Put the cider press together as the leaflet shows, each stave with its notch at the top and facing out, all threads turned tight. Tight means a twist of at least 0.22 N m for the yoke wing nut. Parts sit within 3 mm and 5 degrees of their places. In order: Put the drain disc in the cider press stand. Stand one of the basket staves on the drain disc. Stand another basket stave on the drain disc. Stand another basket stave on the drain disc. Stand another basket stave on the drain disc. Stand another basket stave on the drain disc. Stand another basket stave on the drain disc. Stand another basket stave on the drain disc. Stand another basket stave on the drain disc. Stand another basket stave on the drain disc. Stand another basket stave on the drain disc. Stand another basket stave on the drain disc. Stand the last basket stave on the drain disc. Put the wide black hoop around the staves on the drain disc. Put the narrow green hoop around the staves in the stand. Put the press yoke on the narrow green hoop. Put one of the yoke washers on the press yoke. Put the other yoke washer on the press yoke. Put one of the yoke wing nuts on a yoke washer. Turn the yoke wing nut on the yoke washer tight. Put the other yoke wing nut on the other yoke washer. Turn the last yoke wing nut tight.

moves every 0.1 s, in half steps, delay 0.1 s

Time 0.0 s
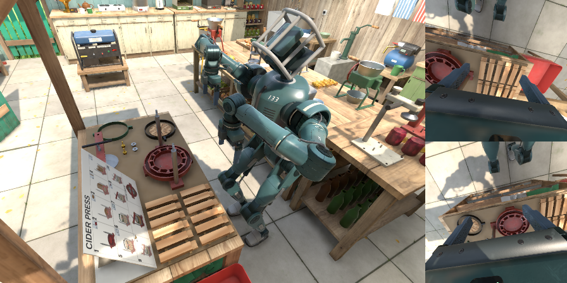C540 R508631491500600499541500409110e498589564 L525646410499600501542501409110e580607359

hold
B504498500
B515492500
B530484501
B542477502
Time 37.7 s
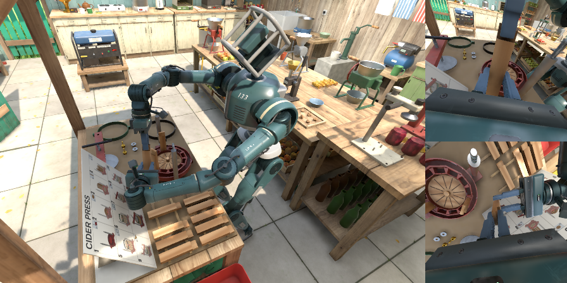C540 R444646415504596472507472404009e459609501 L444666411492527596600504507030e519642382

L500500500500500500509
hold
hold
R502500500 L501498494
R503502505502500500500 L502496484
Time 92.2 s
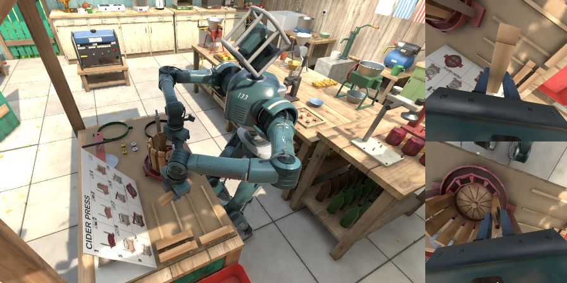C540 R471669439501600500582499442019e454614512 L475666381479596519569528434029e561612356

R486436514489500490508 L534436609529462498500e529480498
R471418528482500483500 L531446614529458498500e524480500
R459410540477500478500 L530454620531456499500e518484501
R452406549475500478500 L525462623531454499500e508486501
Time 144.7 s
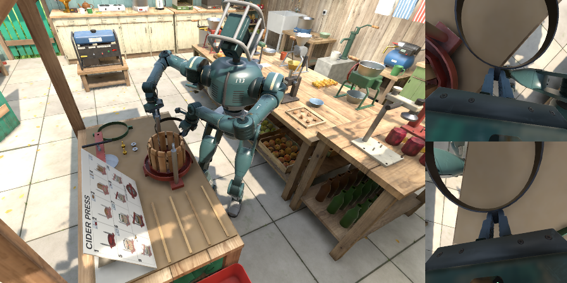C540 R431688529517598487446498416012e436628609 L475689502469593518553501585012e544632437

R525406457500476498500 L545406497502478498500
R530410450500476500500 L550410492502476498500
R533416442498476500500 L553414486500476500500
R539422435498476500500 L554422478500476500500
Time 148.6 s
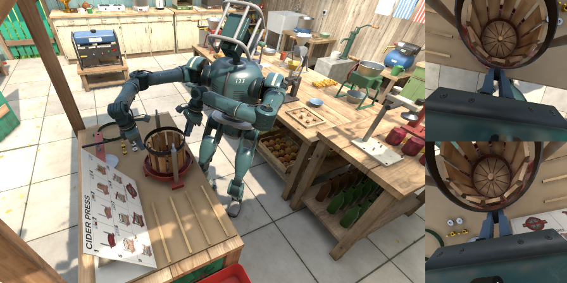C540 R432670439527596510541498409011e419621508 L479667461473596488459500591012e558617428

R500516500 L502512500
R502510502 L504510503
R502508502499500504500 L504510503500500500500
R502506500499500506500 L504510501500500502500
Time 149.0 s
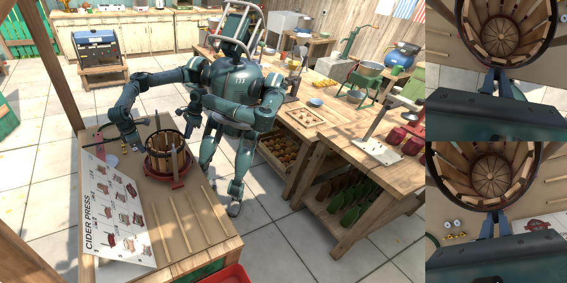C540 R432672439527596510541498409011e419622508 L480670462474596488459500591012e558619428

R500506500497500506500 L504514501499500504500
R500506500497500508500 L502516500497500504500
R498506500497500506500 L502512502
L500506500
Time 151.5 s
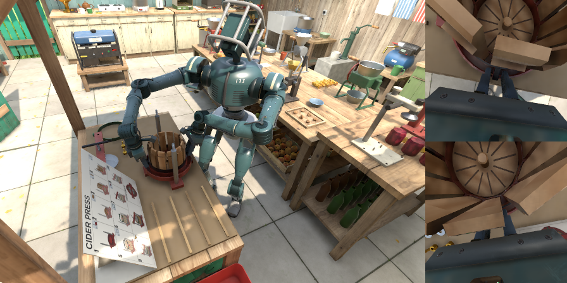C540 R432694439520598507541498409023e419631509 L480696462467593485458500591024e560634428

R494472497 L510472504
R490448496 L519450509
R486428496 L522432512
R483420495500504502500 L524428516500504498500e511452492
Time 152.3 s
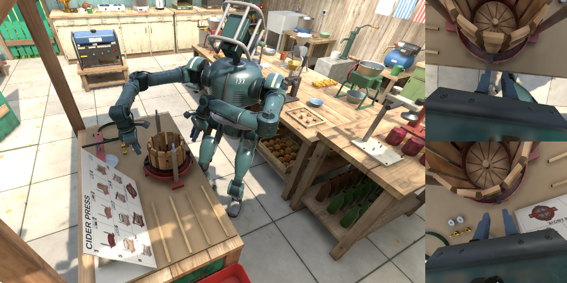C540 R423672444514599504509503400027e416621514 L484680474469595496485499599028e560624427

R451520594507596519500 L461560593505574495500
R449530605505604519500 L459560595504574501500
R449528607501602518500 L462552589503570505500
R450526612499602516500 L465544580501564506500
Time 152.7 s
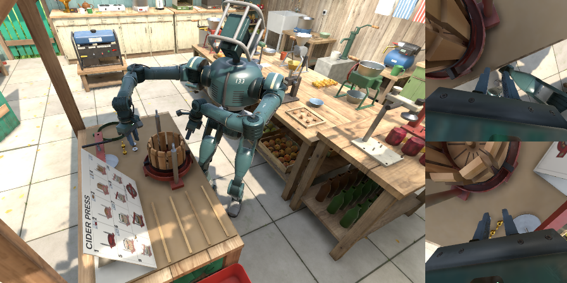C540 R412678467502600501438502421027e408621538 L476692494472595514537497593028e548632434

R450526610496600514500 L471538566500556510500
R452524612494600513500 L481530546500542510500
R454524612492598511500 L488520524501526506500
R454522612491598509500 L494510509500514502500
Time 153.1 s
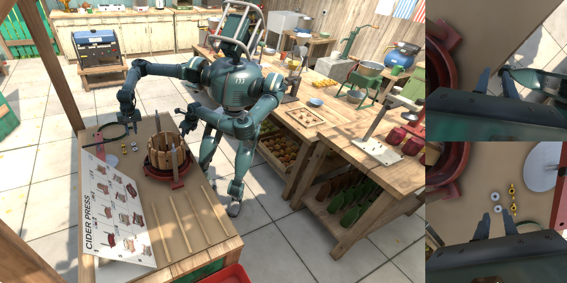C540 R402684491493600497402493484027e409624564 L472698502472593522561500579028e542637439

R454522612489598508500 L497502504500504502500
R456522611487596506500
R457524609483596505500 L500500498
R460528599483590503500 L500500498
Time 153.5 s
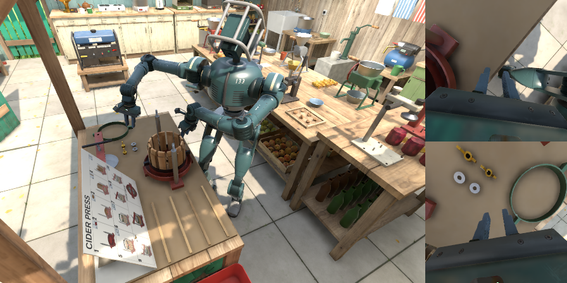C540 R394688512486599494412491546027e417625587 L472698502471593522562501579028e542637439

R466530586483584503500e546506570 Le500498500
R473534567484574501500
R481534546486560500500
R488528526492542501500
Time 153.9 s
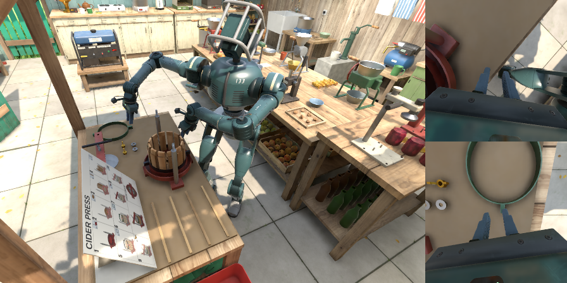C540 R387696527481598491452499588027e425625599 L472698502471593522562501579028e542637439

R494518511496524501500
R498508502498510500500
hold
hold
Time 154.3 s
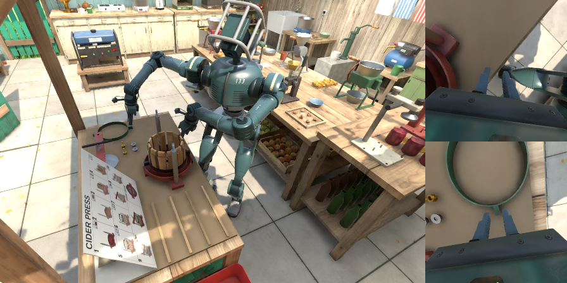C540 R387698528481598491459500591027e426625599 L472698502471593522562501579028e542637439

hold
hold
R500500500
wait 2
R500508500
R500518500
R498530500
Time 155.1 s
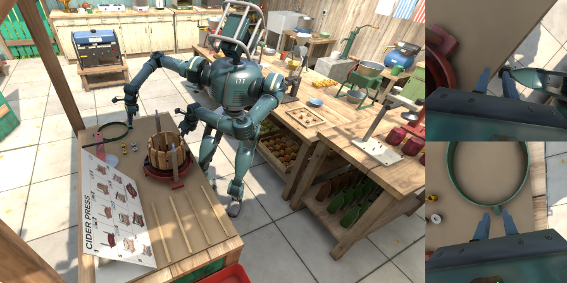C540 R387699528481598491458500591027e425625599 L472698502471593522562501579028e542637439

R496538499
R496538499
R496532499
R498520500
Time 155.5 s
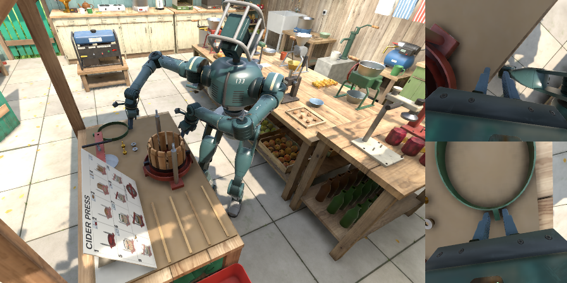C540 R386707527481598491458500591027e423625596 L472698502471593522562501579028e542637439

hold
hold
R500502500500500500473
hold
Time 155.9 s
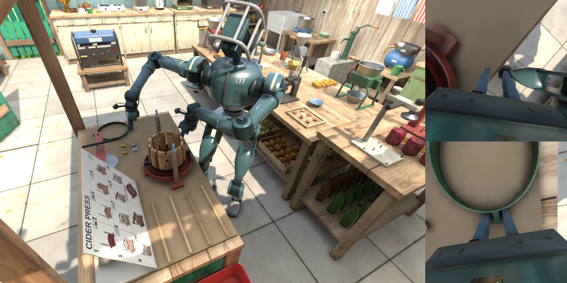C540 R386708527481598491458500591027e423625596 L472698502471593522562501579028e542637439

hold
hold
R500502500500500500500
hold
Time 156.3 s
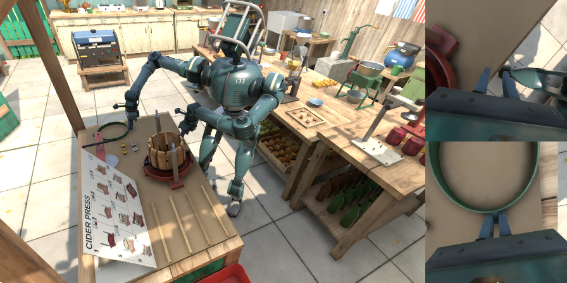C540 R386708527481598491459500591012e423625596 L472698502471593522562501579028e542637439

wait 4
R502500502500498500500
R507498509500494500500
R522498528500478500500e529502533
R537496548500464500500e548500554
R551496563500450502500e562492568
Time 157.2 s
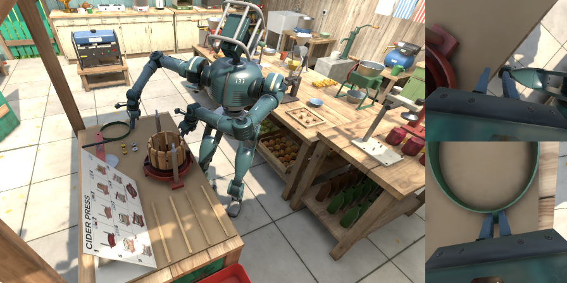C540 R391708535483598488442500581012e428625602 L472698502471593522562501579028e542637439

R556498568500440502500e573480566
R557498564500434502500e572480558
R552496555500434502500e564480544
R548498544500432502500e552480532
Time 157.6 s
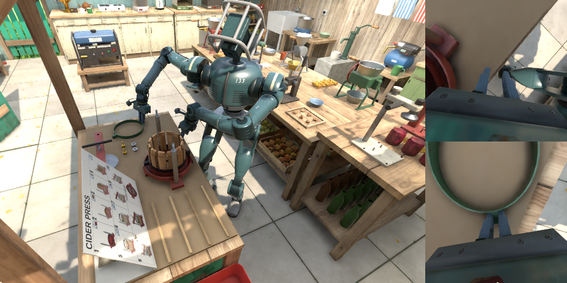C540 R403708548490598481410499544012e443621614 L472698502471593522562501579028e542637439

R545498533500432500500e539482522
R544498519498434500500
R541500507498434502500
R541498494500434502500e500492498
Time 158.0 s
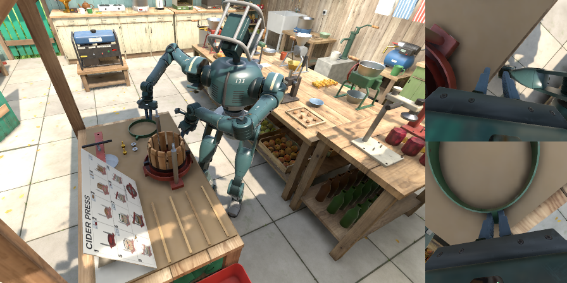C540 R412708551500598479400499495012e448617617 L472698502471593522562501579028e542637439

R543498483500432500500e491498494
R546498467498432500500e480500489
R546500455498432500500e467504481
R547498447498436500500e456506471
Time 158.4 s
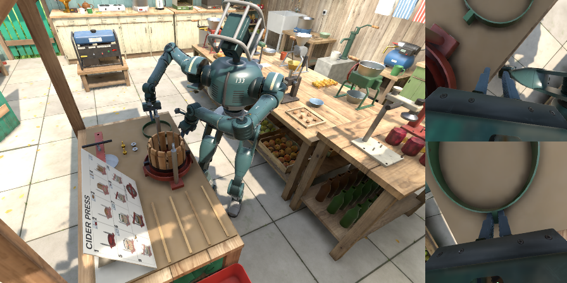C540 R421708545508598481412498452012e443617614 L472698502471593522561501579028e542637439

R547500443498442500500e452508468
R541500448498452500500e455512467
R533500459498464498500
R520500475498478498500
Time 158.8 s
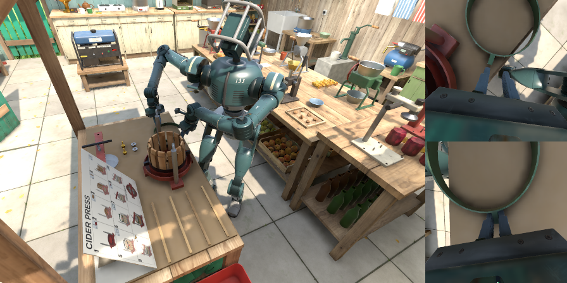C540 R430708534515598486437499422012e434619607 L472698502471593522562501579028e542637439

R510500487
R503500494
R501500496498500500500
R500500498
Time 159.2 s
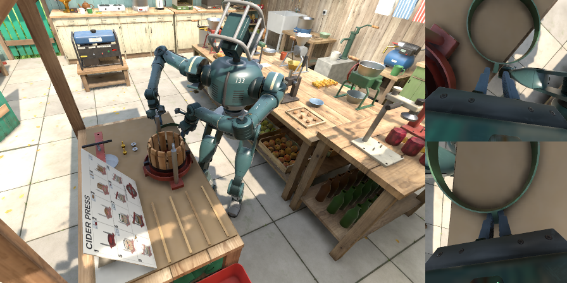C540 R431708533515598487439499421012e432619605 L472698502471593522562501579028e542637439

hold
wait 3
L500508502
L497516504
L495530505
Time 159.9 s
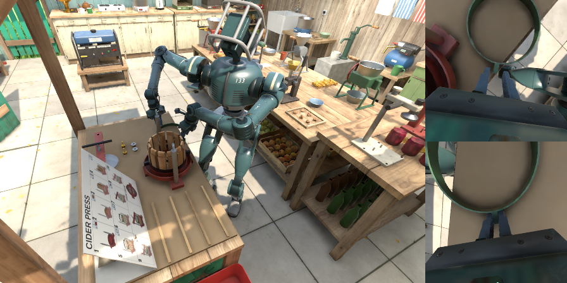C540 R431708533515598487439499421012e432619605 L472700502471593522561501579028e542638439

L495540507500498500500
L495538507
L495530503
L498518502
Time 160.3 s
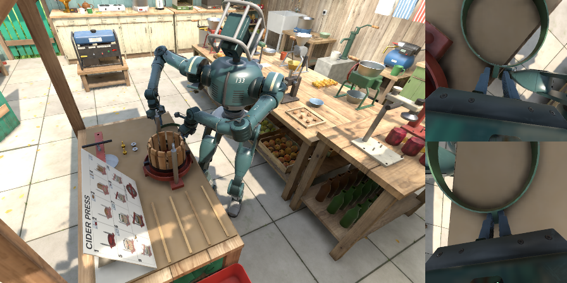C540 R431708533515598487438499421012e432619605 L470707504471593522561501579028e541642441

L500508500
hold
hold
L500500500500500500472
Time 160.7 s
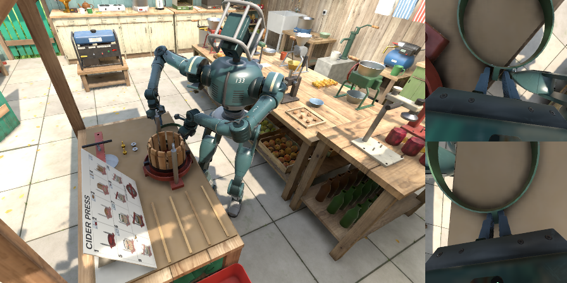C540 R430708533515598487438499421012e432619605 L470708504471593521561501579028e541643441

hold
hold
hold
hold
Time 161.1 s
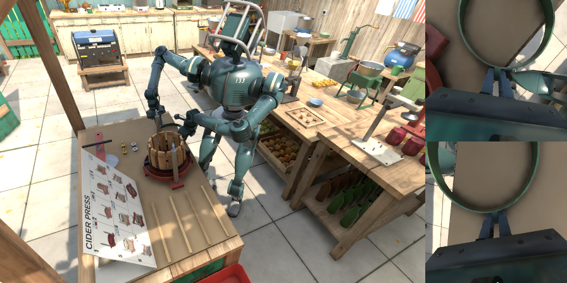C540 R431708533515598487439499421012e432619605 L470708504471593521561501580012e541643441

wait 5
R498490498498498500500 L502490502500498500500
R499476494498496500500 L506476503500494500500
R500452486498490500500 L512452502500490500500
R502430476498484500500 L518432501502484500500
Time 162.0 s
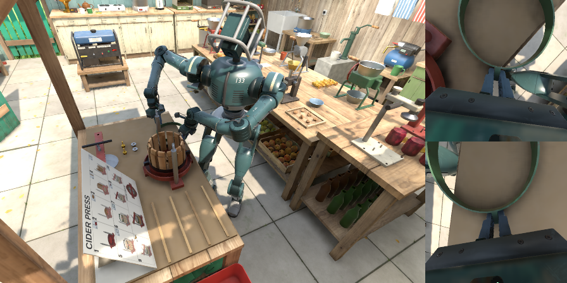C540 R431701531516598487444498417012e433619606 L472701504469593519555501583012e541640441

R503414466500480500500e495512495 L524416500502480498500
R509408459498476500500 L529408496502476498500
R513406454498476500500 L533404495500476498500
R518406448500476500500 L536404491500476498500
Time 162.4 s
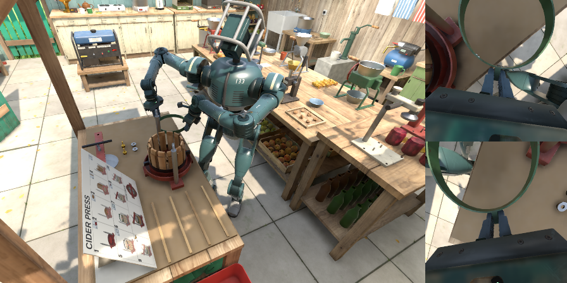C540 R432684523519598490458498409012e429621603 L478684503467593514541501591012e543630437

R525412445500476500500 L540412488502476500500
R532416438500474500500 L545418483502476500500
R539426433500474500500 L552426478502476500500
R546436428500476500500 L555434470502476498500
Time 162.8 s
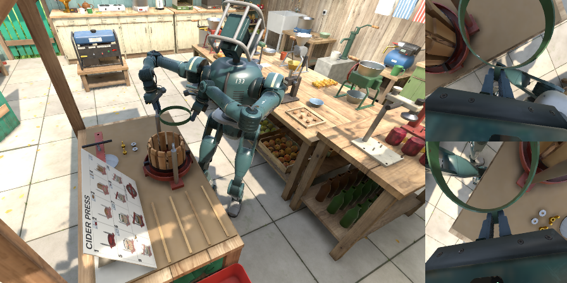C540 R440664509520598495478499402012e418623587 L489664499465593507521500598012e549620433

R549448421498476500500 L558446465500476498500e550458476
R552458415498476500500 L559456461500476500500e554466478
R549468410498476500500 L554468454500476500500
R543478406500476500500e482486370 L547476449502478500500
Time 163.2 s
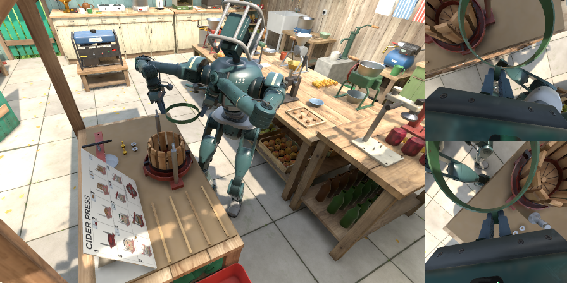C540 R451655491521598498497499400012e408622560 L501656490465593500503501600012e560614428

R528486399500476500500e496482374 L530484440502478498500
R512490399498478500500 L512490437500478500500
R490496397498478500500 L488496437500478500500
R471500398498478500500 L469498440500476498500
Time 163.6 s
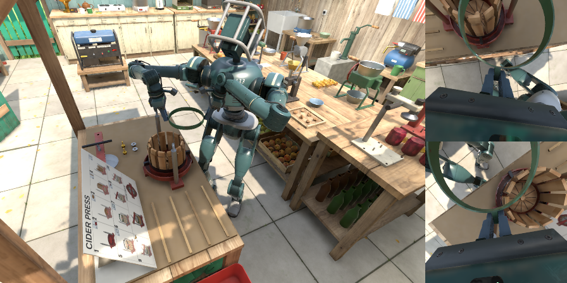C540 R453653472522598502512499401012e409620535 L502654478465593496488500599012e571614425

R457506402498478500500 L450504444500476498500
R448508409498478502500 L441508448498478500500
R444510418498480502500 L436512456500478500500
R444514428498482500500 L437514462500480498500
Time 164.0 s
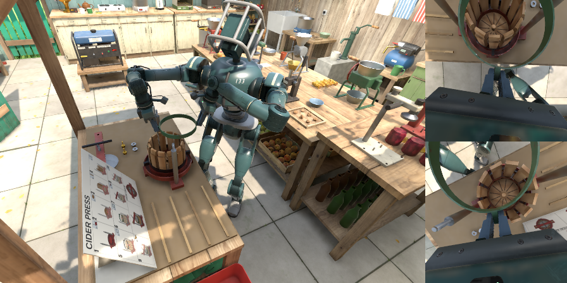C540 R443654452522598505529499404012e414620519 L491655467466594490472500596012e567615425

R450520442498484500500 L444520471500482498500
R459524453498486502500 L451526478500484500500
R471526467498490502500 L466528487500488500500
R481526479498492500500 L479526493500492498500
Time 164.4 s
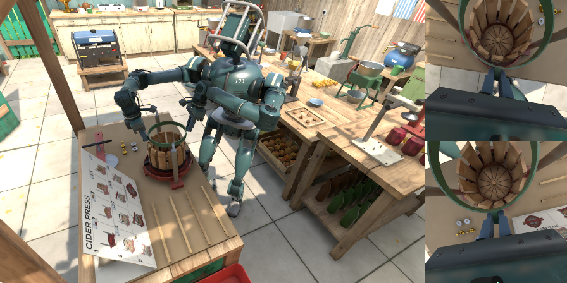C540 R435659441521598507539498408012e418622511 L480660461467593486461500592012e560617428

R489516490 L490516498
R494506497 L496506501502498498500
hold
hold
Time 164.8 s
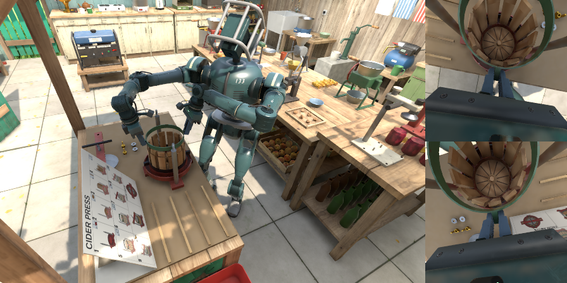C540 R434662440521597507541498409011e418622509 L479663461468594485459500591012e559618428

L502500500
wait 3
R498502500 L502502500
R498506498 L502504500503498496500
R498510498500500500500 L502506500
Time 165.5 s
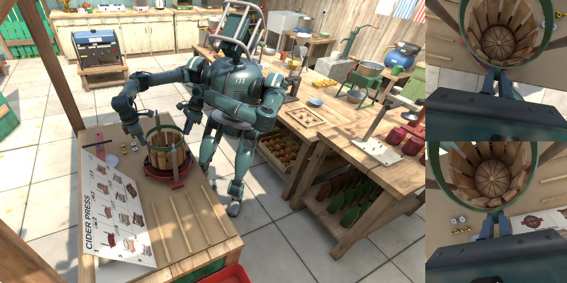C540 R434662440522597507541498409012e418623509 L479663461469594485459500591012e559618428

R498512498500500498500 L502510500
R498514500 L502512500503500496500
R498516500 L502514500
R498518500 L502520500
